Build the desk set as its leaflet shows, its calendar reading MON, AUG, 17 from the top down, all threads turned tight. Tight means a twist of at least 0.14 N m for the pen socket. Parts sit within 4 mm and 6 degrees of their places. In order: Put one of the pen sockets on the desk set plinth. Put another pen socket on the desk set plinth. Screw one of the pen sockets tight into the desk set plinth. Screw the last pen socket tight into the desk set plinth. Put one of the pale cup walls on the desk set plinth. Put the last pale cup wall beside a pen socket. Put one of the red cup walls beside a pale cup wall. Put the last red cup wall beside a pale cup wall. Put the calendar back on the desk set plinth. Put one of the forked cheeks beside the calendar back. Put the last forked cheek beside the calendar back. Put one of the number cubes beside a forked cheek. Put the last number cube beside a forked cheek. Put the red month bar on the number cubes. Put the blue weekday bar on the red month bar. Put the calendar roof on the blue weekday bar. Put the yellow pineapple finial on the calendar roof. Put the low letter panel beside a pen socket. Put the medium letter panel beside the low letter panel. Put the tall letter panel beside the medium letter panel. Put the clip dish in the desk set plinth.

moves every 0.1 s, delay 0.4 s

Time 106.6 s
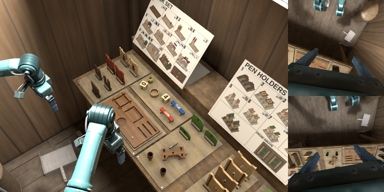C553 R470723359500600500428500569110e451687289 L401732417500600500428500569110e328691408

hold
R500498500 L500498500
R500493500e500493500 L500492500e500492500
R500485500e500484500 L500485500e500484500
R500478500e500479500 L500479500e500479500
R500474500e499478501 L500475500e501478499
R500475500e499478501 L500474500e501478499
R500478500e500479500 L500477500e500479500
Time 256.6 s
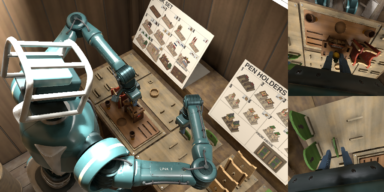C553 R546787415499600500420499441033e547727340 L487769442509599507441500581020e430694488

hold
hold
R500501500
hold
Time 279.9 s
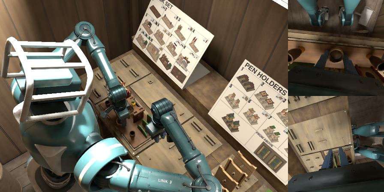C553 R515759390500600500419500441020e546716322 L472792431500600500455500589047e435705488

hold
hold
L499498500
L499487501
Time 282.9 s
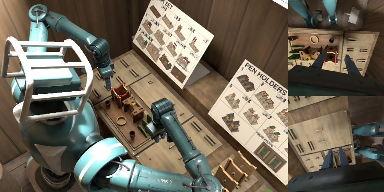C553 R515760390500600500419500441020e546716322 L455753459500600500456500590058e391690497

done
